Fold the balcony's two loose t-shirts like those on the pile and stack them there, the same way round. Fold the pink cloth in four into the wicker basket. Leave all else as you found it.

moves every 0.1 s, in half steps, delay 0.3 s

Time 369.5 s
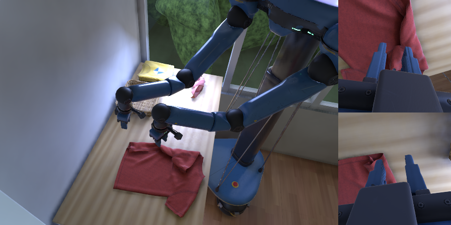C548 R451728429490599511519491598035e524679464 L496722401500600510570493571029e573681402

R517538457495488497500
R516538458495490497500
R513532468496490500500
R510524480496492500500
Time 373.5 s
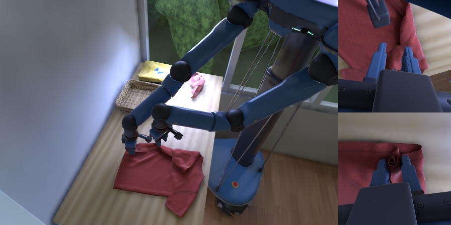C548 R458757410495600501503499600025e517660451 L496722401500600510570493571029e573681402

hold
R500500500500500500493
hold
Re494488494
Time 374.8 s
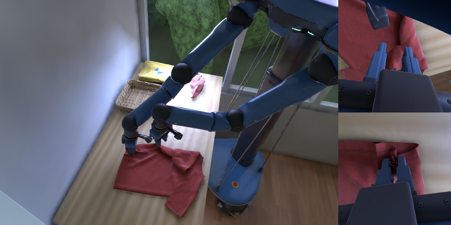C548 R458757409495600501503499600009e518661451 L496722401500600510570493571029e573681402

R500500500500500500495
hold
hold
hold
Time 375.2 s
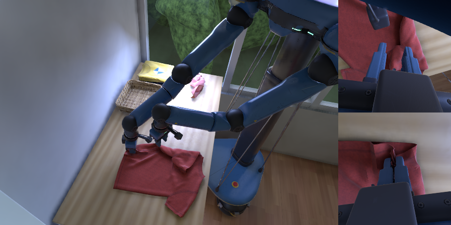C548 R458757409495600501503499600007e518662452 L496722401500600510570493571029e573681402

hold
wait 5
R497496501e493476493
R497492501
R494488501
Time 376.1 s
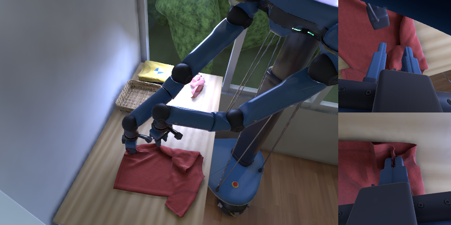C548 R458757409495600501503499600004e518661452 L496722401500600510570493571029e573681402

R493490503499498502500
R490490501e497496501
R492492502e510532511
R495496504
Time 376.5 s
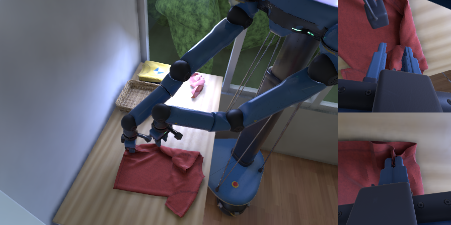C548 R457755410495600501503499600004e516656450 L496722401500600510570493571029e573681402

R496496502
hold
hold
R500500500
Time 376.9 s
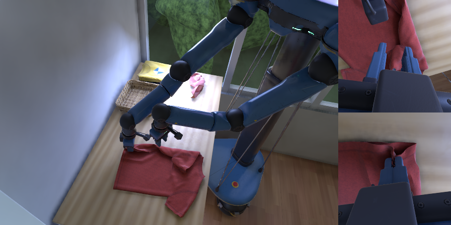C548 R456754410495600501502499600004e516657451 L496722401500600510570493571029e573681402

hold
hold
R497500498502500504500e516532508
R494498499502502508500e530562516
R494498499502502513500
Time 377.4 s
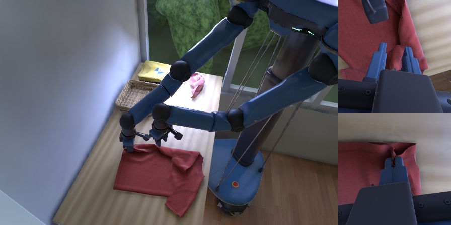C548 R456754410495600501502499600004e516658451 L496722401500600510570493571029e573681402

R492496498502502515500
R492498498502502515500
R490496496501502517500
R490496496501502517500
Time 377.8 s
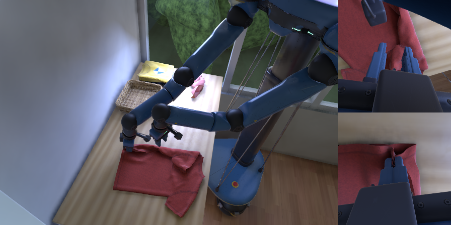C548 R454753410486599503503498600004e522669454 L496722401500600510570493571029e573681402

R489496498501502517500
R490496496503502514500
R494498499503502511500
hold
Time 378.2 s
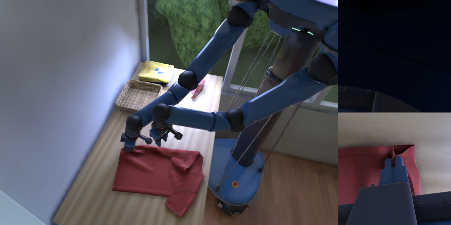C548 R452753409474596504505497600004e527676456 L496722401500600510570493571029e573681402

hold
hold
hold
hold
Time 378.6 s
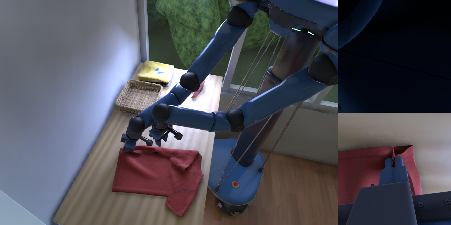C548 R451752409469595505506496600004e529677455 L496722401500600510570493571029e573681402

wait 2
R500500500 L505500496
R500502500502502501500 L511500490
R502504501 L518502483
R503504499502502504500 L521502478
R502506501502504504500 L525502475
R502506501503504502500 L525502475
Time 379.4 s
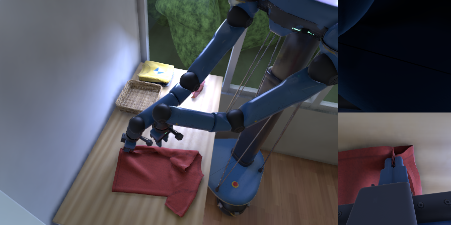C548 R451753409469595506507496600004e528676455 L497722400500600510570493571029e575683401

R502504501503504502500 L522502476
R502506501503502502500 L521502478
R502506501503502502500 L518500483
L515500488
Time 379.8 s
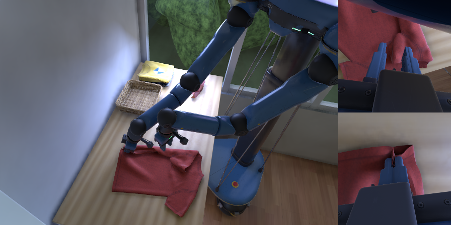C548 R451754409467594509509494599004e528675454 L502723395500600510570493571029e578686400

R502500501
L501500498
hold
hold
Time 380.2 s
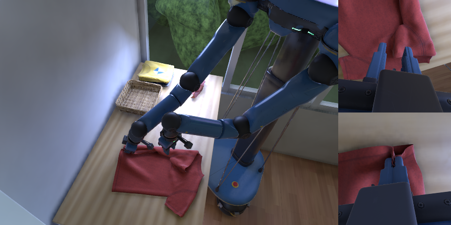C548 R451755409466593511511492599004e528674453 L506723390500600510570493571029e581688398

R500500500500500500510
R500500500500500500506
hold
hold
R500498500500500500510
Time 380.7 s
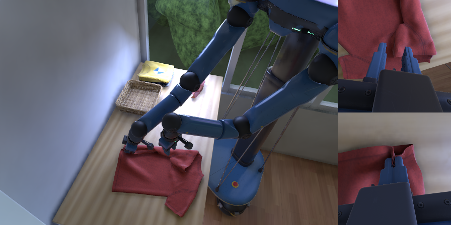C548 R452755409466593511511492599004e528674453 L506723390500600510570493571029e581688398

hold
hold
hold
hold
hold
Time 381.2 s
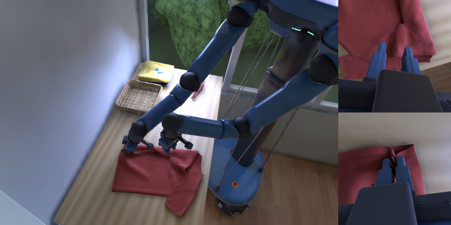C548 R452755409466594511511492599013e528674452 L506723390500600510570493571029e581688398

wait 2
R499494490499502502503
R495488481500502500506
R496476479499502497500
R499464483499502494503
R500456488499504490500
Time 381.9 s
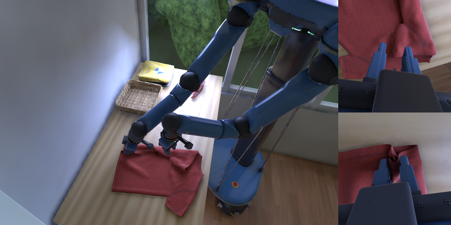C548 R451755408466593511511492599020e528673452 L506723390500600510570493571029e581688398

R500450493498506487500
R500452500499508490500
R498456508499508494500
R498460515500508496500
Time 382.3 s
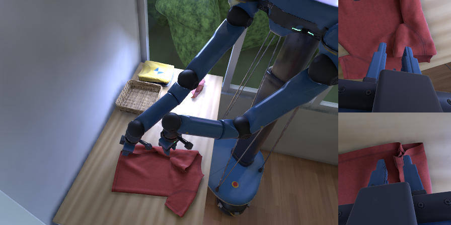C548 R451748404470595511513492599029e525667449 L506723390500600510570493571029e581688398

R499460521500510496500
R499460528500510496500
R498462534502508497500
R498462538502508497500
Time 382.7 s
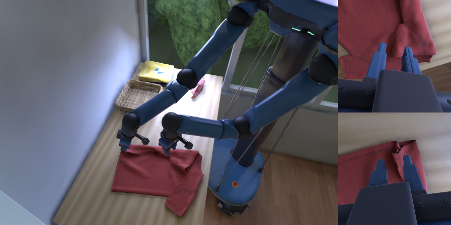C548 R450738406476596512519492598029e524667450 L506723390500600510570493571029e581688398

R497466543502510497500
R498474538502508497500
R500482531502504497500
R499490516501502498500
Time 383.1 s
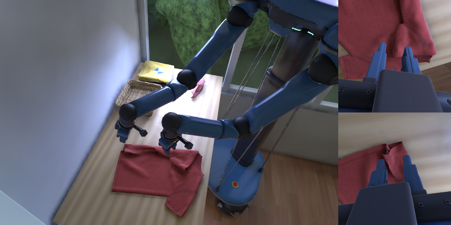C548 R450729413480597514525491596029e524672454 L506723390500600510570493571029e581688398

R500496504
hold
hold
B502501504
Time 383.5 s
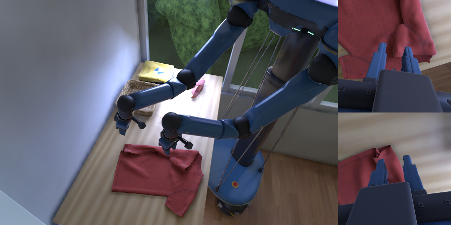C548 R450725419482597515529490595029e524674457 L506723390500600510570493571029e581688398

B506504514
B512507527
B518511540
B523514550
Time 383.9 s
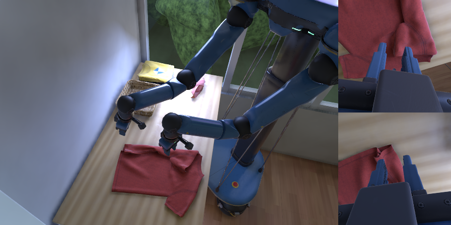C548 R450725417482597515528490596029e524674457 L506723389500600509569493572029e581688398

B525516556
B526516559
B525516558
B523514552
